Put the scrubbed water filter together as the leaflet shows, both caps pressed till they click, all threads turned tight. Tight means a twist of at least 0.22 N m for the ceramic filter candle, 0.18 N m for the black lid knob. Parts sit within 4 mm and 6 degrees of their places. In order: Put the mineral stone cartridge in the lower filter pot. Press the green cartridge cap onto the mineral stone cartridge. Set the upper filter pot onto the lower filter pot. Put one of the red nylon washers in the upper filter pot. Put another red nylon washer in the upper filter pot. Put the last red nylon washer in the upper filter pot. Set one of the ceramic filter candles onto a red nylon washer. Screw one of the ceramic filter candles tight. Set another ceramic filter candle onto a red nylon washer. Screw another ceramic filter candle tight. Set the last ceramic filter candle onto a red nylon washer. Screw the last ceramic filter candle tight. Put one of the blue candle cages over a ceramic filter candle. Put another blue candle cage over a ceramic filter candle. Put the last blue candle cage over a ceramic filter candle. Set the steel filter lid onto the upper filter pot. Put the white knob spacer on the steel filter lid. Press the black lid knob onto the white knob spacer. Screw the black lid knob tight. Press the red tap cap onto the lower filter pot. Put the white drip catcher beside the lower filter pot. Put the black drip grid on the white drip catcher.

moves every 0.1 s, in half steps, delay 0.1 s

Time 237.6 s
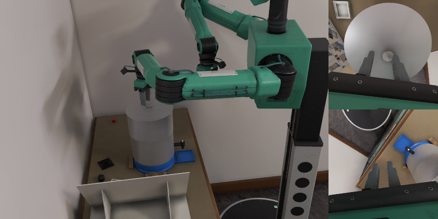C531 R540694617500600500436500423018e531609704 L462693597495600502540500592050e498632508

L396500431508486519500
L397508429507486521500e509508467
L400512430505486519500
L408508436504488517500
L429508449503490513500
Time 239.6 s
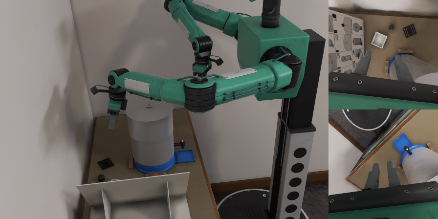C531 R535694622500600499453500412018e508609705 L432695555473596500503501600050e521636497

hold
hold
hold
hold
hold
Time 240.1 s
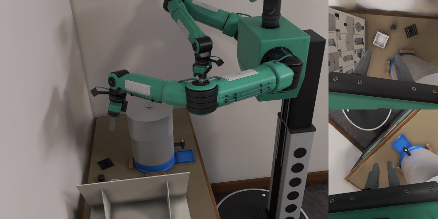C531 R535694621500600500453500412018e508609705 L432695553473596501503500600050e521636496

hold
hold
R503500500 L503500500
R503508500e500512503 L504506502e497512505
R503520503e500524503 L503518503e497524505
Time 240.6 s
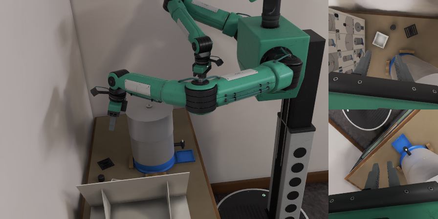C531 R535694621500600500453500412018e508609705 L432696554473596501503500600050e521636497

R501532502e500536503 L501530502e497536505
R501540502e498544501 L500540500e497544505
R503550500e496552498 L503550500e497550505
R503546500e497548500 L503546500e497546505
R503542500e498544501 L503540500e497544505
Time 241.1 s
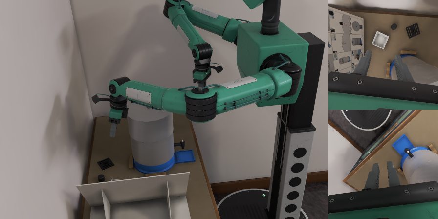C531 R535704621500600500453500412018e508618705 L432705554473596501503500600050e521645497

R503536500e500540503 L503532500e497540505
R504536502e500542503 L504536502e497542505
R503536500e500542503 L503536500e497542505
R503538500e500544503 L503538500e497544505
R503540500e500544503 L503540500e497544505
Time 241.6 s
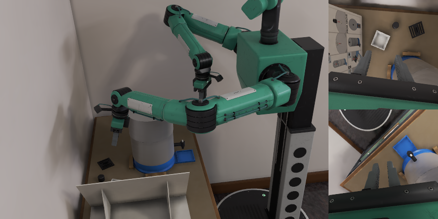C531 R535716621500600500453500412018e508631704 L432717554473596501503500600050e521658497

R503542500e500544503 L501540502e497544505
R501540502e500546503 L501538502e497546505
R501538502e500544503 L503536500e497544505
R503536500e500542503 L503536500e498542504
R503540500e500544500 L503538500e497544505
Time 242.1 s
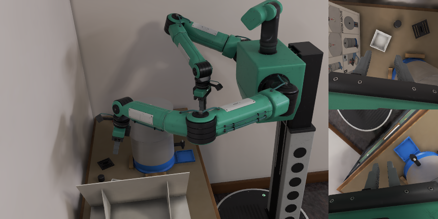C531 R535726621500600500453500412018e508640705 L432727554473596501503500600050e521667497

R503540500e500544503 L503540500e497544505
R501540502e500544503 L501540502e497544505
R501534502e501540504 L501532502e497540505
R503524500e504534505 L504522502e498534504
R503510500 L504510502e498520504
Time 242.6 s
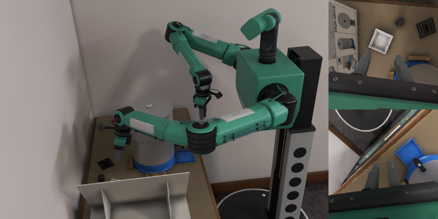C531 R535737621500600500453500412018e508653705 L432738554473596501503500600050e521679497

L503502500
hold
hold
hold
L491510508
